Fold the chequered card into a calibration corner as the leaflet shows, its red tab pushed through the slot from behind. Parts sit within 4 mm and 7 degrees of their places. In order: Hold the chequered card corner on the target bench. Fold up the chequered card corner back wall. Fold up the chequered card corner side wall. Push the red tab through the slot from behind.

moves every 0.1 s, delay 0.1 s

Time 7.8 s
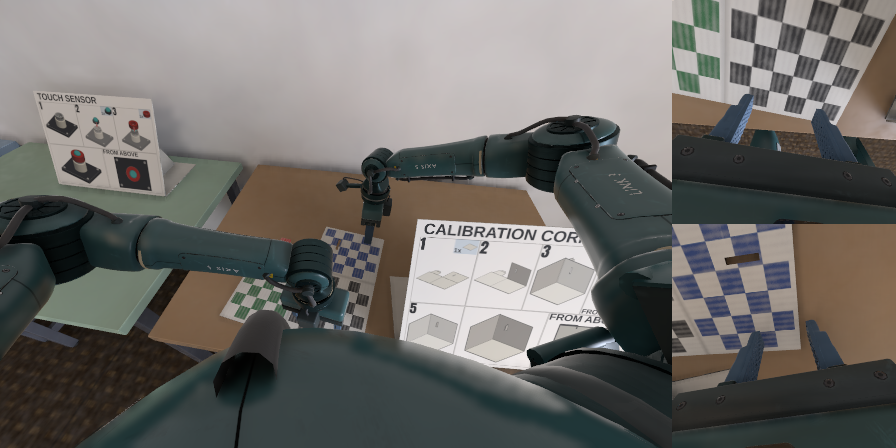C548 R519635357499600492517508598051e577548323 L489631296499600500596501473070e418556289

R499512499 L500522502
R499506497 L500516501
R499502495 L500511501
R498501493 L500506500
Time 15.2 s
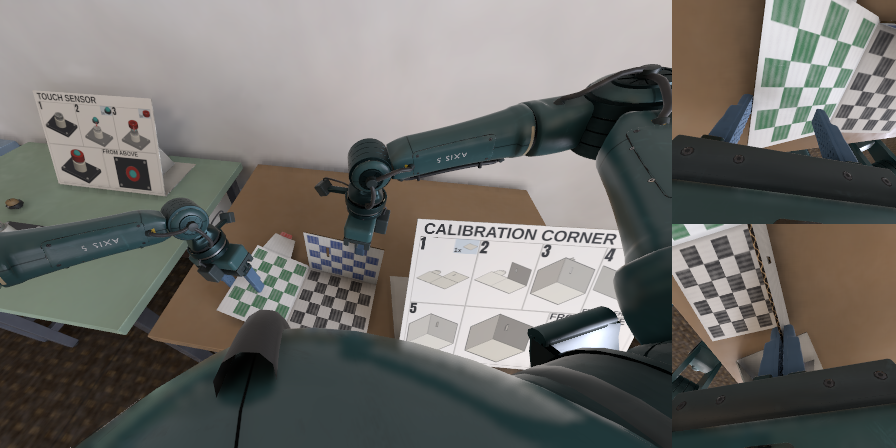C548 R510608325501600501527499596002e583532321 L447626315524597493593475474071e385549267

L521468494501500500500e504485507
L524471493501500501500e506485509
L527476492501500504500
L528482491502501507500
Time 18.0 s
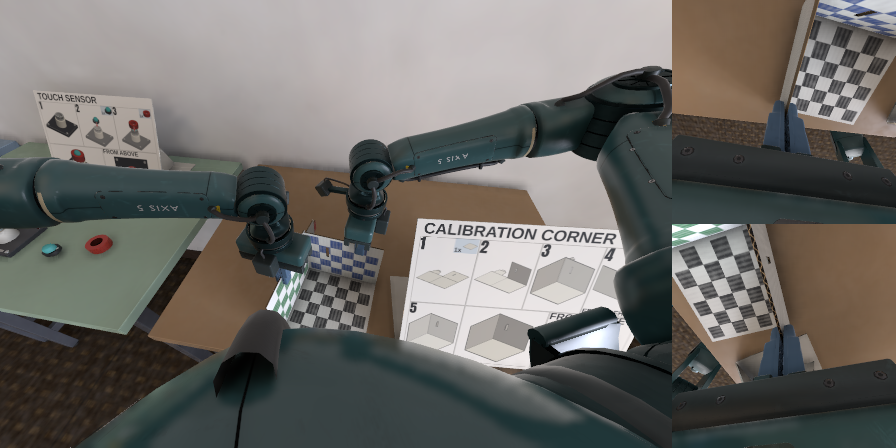C548 R510608325500600501527499596002e584532322 L472607309496600501597504474003e405535286

hold
R499502500500501500518
hold
hold
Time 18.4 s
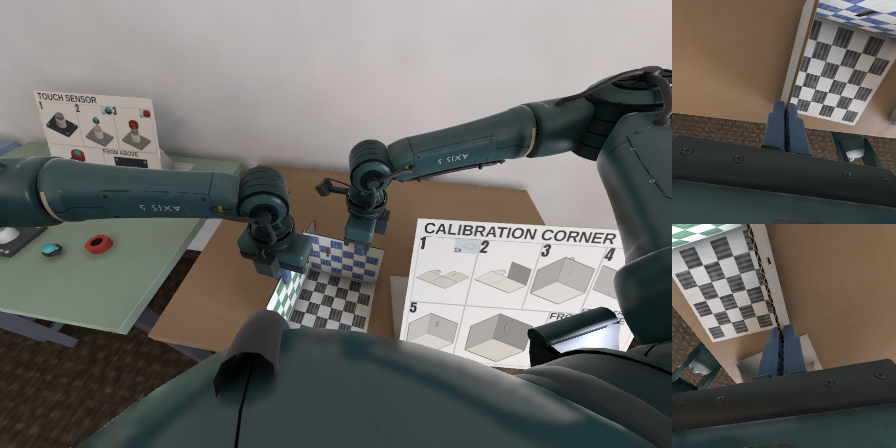C548 R510608325500600501527499596012e583532322 L473607309496600501597504474003e406535286

R500500501
R500498501
R500488501
R499479502500497500500
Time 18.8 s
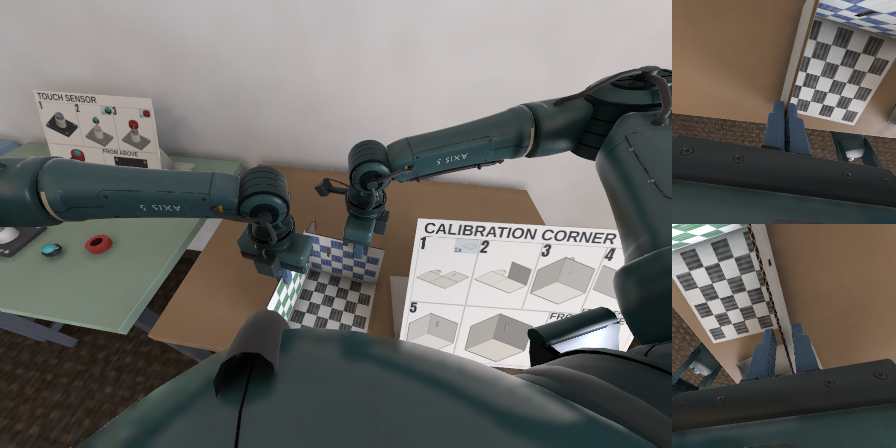C548 R510606325500600501528499596020e583531321 L473607309496600501597504474003e406535286

R491478511500482500500
R482483521499466500500e482492506
R475490529499455500500e473495509
R472496531499449500500
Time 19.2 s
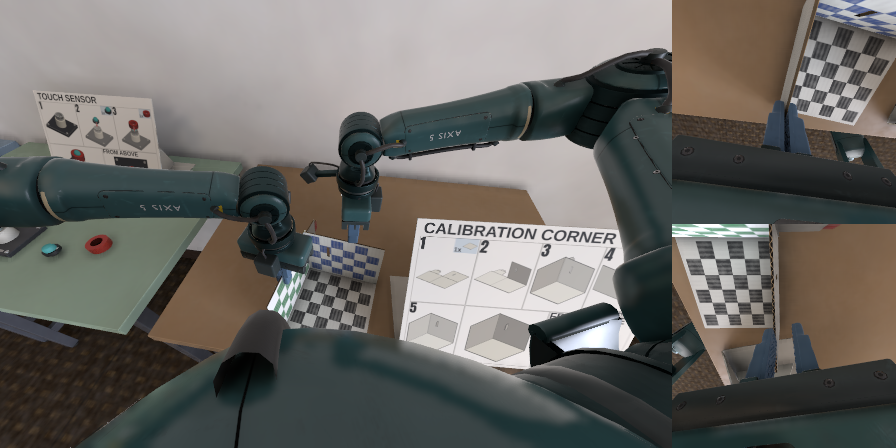C548 R503599332500600501487499599020e577528323 L473607309496600501597504474003e406535286

R472502532499447500500
R472506533500447500500
R472509532501447500500
R474512530501450500500
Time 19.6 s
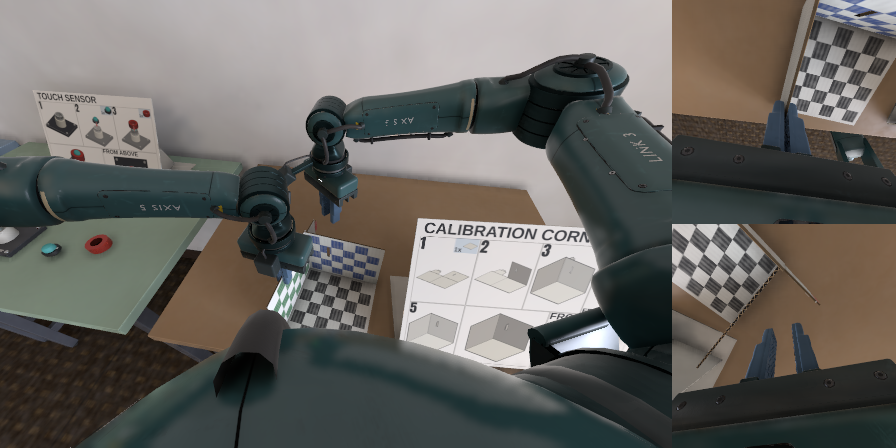C548 R491600345500600500421500562020e563531327 L473607309496600501597504474003e406535286

R480521524500462500500
R487529516500476500500
R495532508501489500500
R499528503
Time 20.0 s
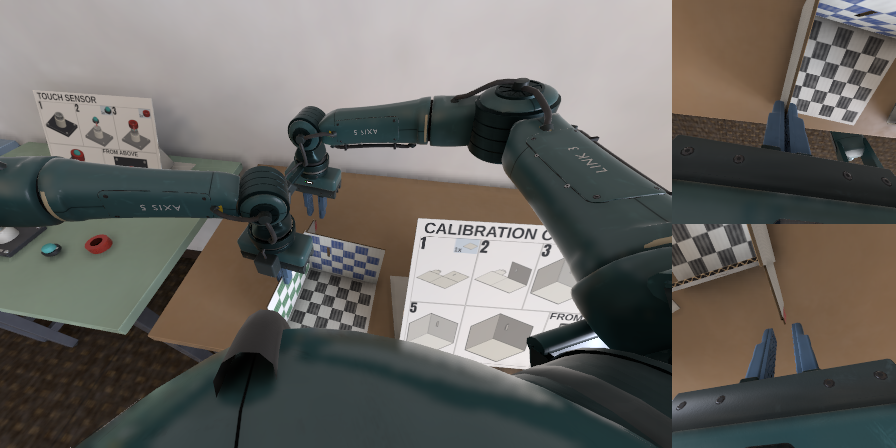C548 R484611352500600499404500526020e554539327 L473607309496600501597504474003e406535286

R500517501
R500506501500500500500
hold
hold
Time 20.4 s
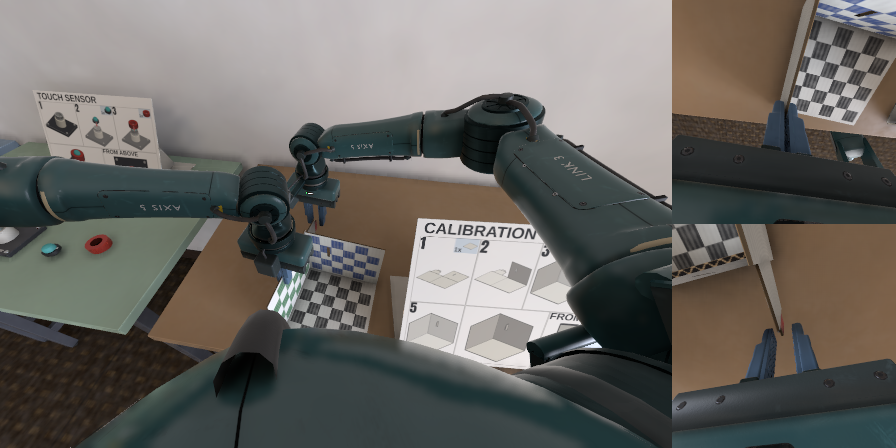C548 R484615352500600500403500526020e553541327 L473607309496600501597504474003e406535286

R500500500500500500496
R500499500500501500500
R500500500500503500496
R501500500500506500500
R502501499500513500497
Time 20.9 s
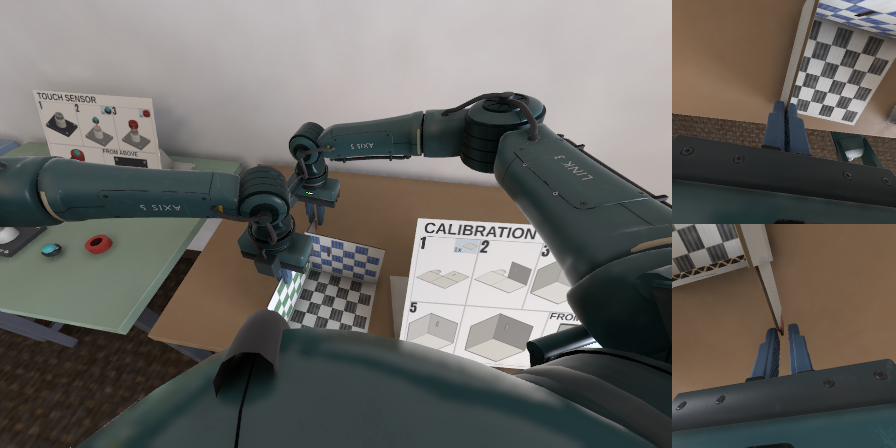C548 R484615352500600500404500529012e554541327 L473607309496600501597504474003e406535286

R503500499500520500500e503497500
R504500498500529500497
R505500497500537501500
R504501495500544501500
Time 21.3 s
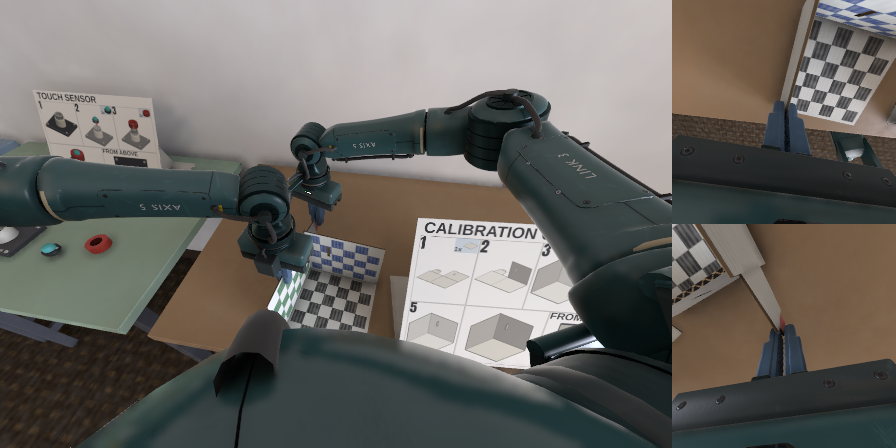C548 R485614351500600500419500559003e556539327 L473606309496600501597504474003e406535286

R503501494500549500500
R502501493500551500497e502495500
R501501492500551501500
R500501493500549501500
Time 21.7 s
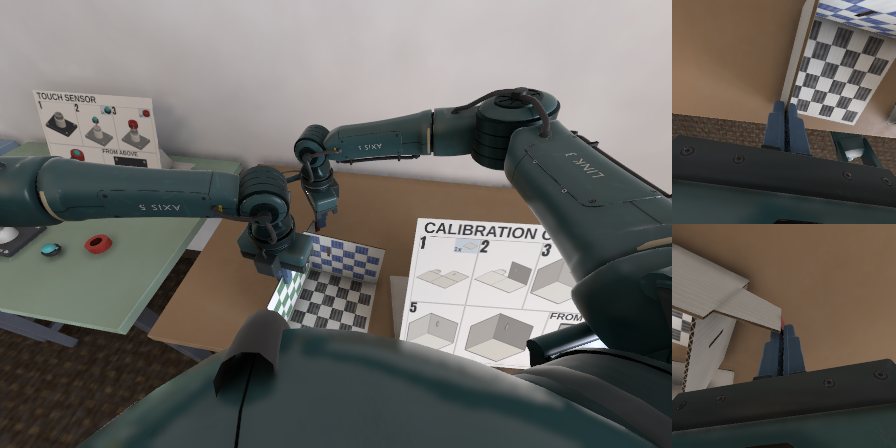C548 R487615349500600501478500597002e557539327 L473607309496600502597504474003e406535286

R499501493499544500505
R499501494499537500500
R498501495500529500500
R499501497500516500500
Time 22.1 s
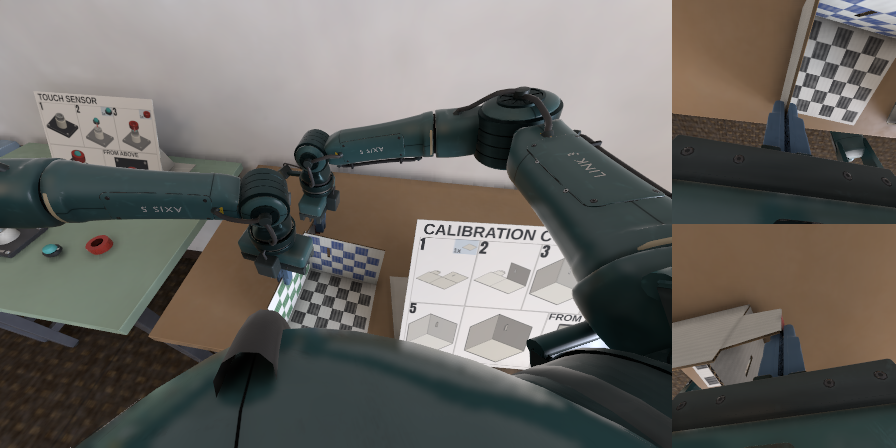C548 R487615346500600500537500593002e558539327 L473607309496600502597504474003e406536286

hold
hold
R499501500500500500510
hold
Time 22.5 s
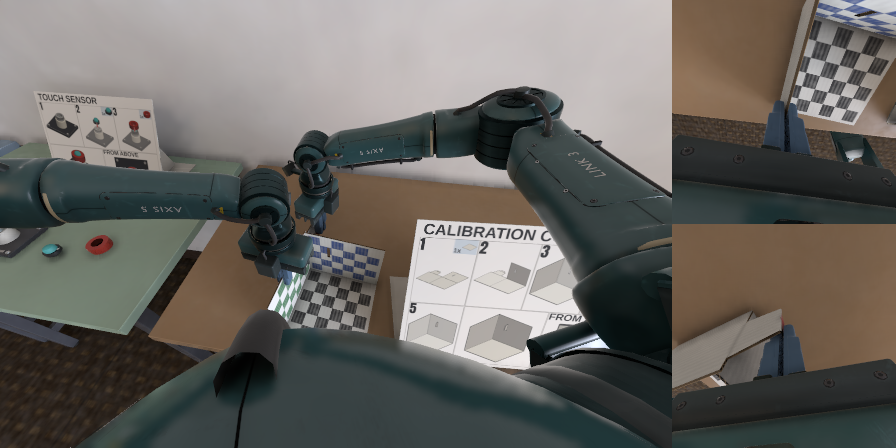C548 R487615346500600500546500589002e557539327 L473607309496600502597504474003e406536286

hold
R500500500
R501500500
R508500499499503501500
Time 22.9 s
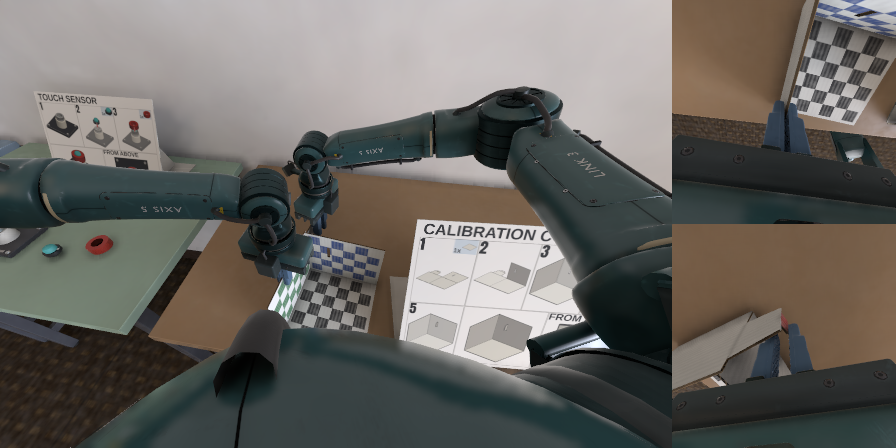C548 R487615346500600501546499589013e558539327 L473607309496600502597504474003e406536286

R515500499499508501500
R515501503500520500500
R511501508500530500500
R507501511500532500500
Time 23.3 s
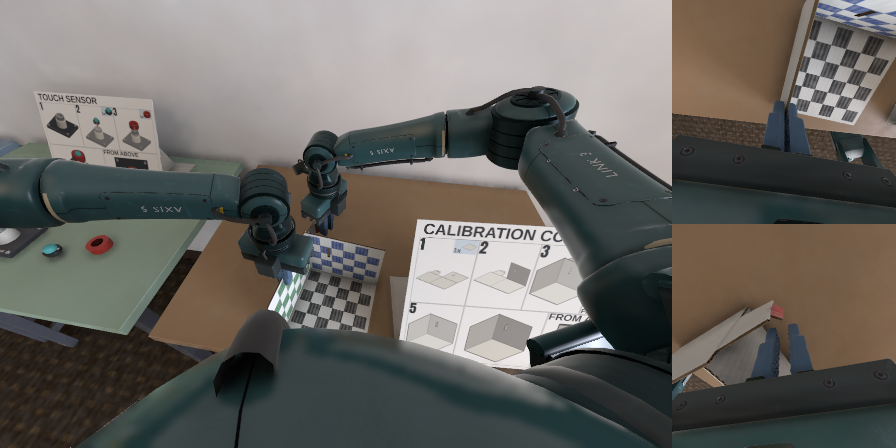C548 R491615346500600500563500578012e563539327 L473607309496600502597504474003e406536286

R506500510500527500500e502497500
R504500506500516500500
hold
hold
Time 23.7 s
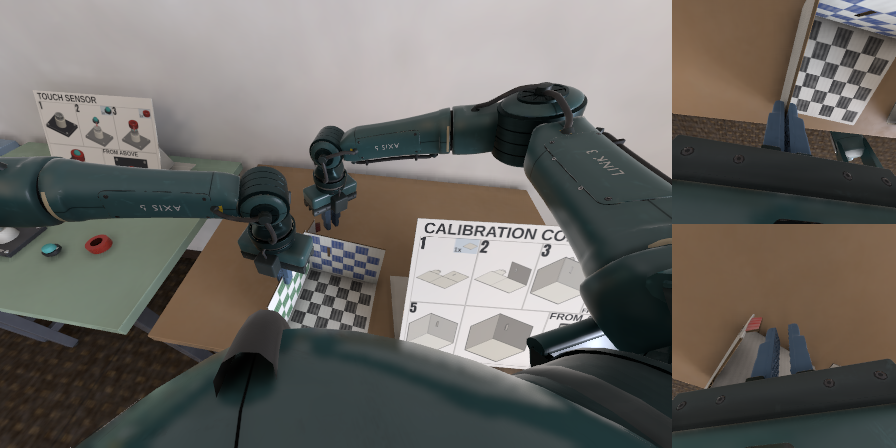C548 R494615349500600500584500554012e563537327 L473607309496600502597504474003e406535286

hold
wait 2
R499501501
hold
hold
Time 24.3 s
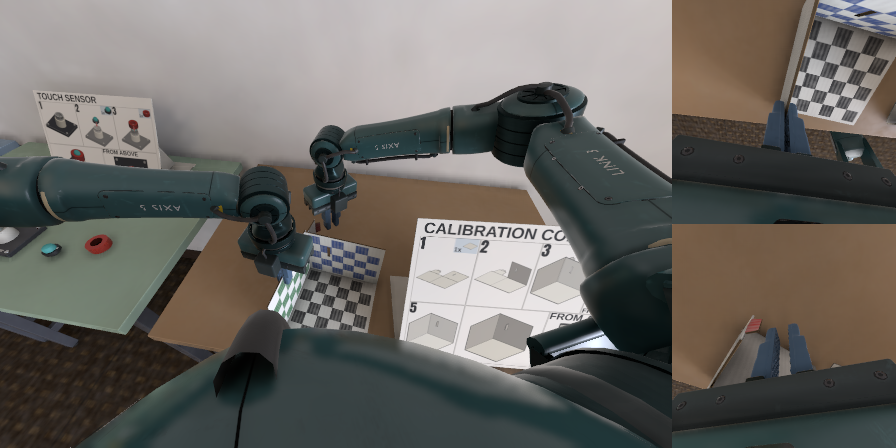C548 R493615349500600500584500554012e563538327 L473607309496600502597504474003e406535286

hold
R501501505500511500500
R501501509500524500500
R496501514500532500500
R490501516500535500500
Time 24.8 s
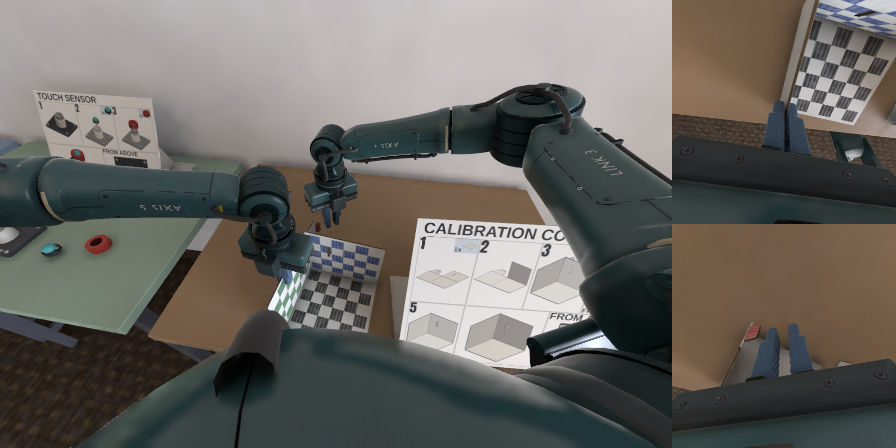C548 R493615352500600500594500535012e561538327 L473607309496600502597504474003e406535286

R483500514500536500500
R481500508500533500500
R483500502500525500500
R488501498500516500500
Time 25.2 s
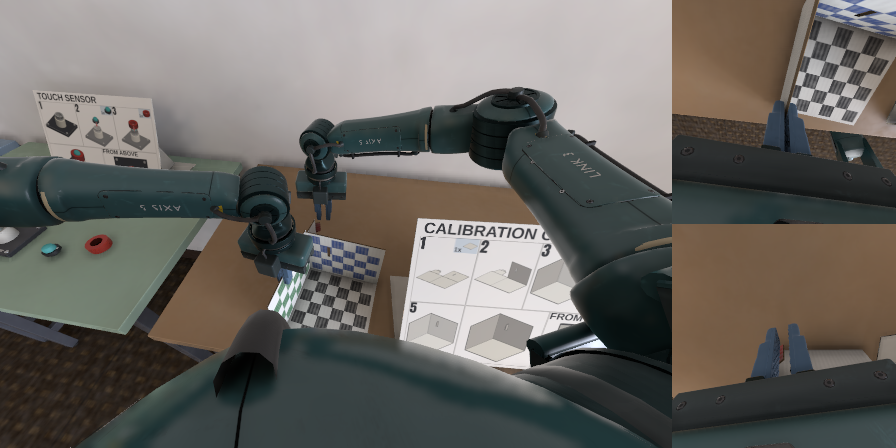C548 R486615356500600500599500486012e553539327 L473607309496600502597504474003e406535286

R493501494
R496501491500502500500
R499500490
R500500489
